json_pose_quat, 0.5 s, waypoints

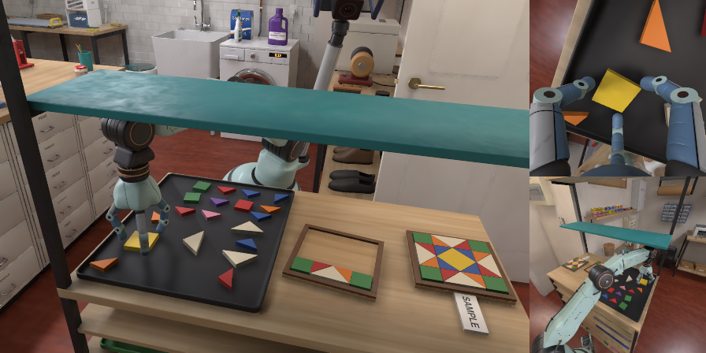R 123 -637 24, 1 0 -100, 83 56 0, 74, tips 0 -45 146, 39 22 146, -39 22 146. Base. Camera 776 -973 547, -59 66 -47, 73 69 4
{"arm": {"position": [0.123, -0.637, 0.024], "rotation": [0.003, 0.466, 0.885, 0.000], "gripper": 0.074, "thumb": [0.000, -0.045, 0.146], "index": [0.039, 0.022, 0.146], "middle": [-0.039, 0.022, 0.146]}, "base": [0.000, 0.000, 0.000]}

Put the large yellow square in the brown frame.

{"arm": {"position": [0.123, -0.637, 0.017], "gripper": 0.059, "thumb": [0.000, -0.035, 0.138], "index": [0.033, 0.019, 0.142], "middle": [-0.032, 0.018, 0.141]}}
